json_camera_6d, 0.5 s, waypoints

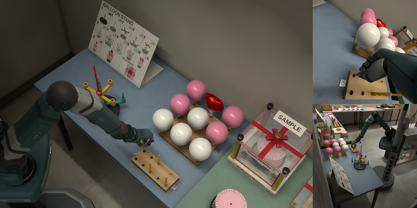R -61 181 1711, -4 59 81, 92 -30 26, 3, tips 15 36 124, 21 53 125, 4 55 125. Base. Camera 1597, 1 -58 -82
{"arm": {"position": [-0.061, 0.181, 1.711], "rotation": [-0.390, -0.752, 0.531, 0.920, -0.296, 0.256], "gripper": 0.003, "thumb": [0.015, 0.036, 0.124], "index": [0.021, 0.053, 0.125], "middle": [0.004, 0.055, 0.125]}, "base": [0.000, 0.000, 0.000]}

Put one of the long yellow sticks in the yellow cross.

{"arm": {"position": [-0.105, 0.105, 1.635], "rotation": [-0.389, -0.752, 0.532, 0.920, -0.295, 0.257], "gripper": 0.000, "thumb": [0.016, 0.046, 0.121], "index": [0.021, 0.046, 0.123], "middle": [0.005, 0.051, 0.124]}, "base": [0.000, 0.000, 0.000]}
